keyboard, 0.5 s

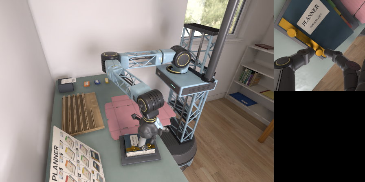R 80 633 480, 5 100 4, 66 -6 74, 23, tips 0 -24 176, 30 122 160, 0 22 178, -30 125 157. Base. Camera 717, 2 55 84, 100 -3 0

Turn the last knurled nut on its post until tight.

> k1 q44
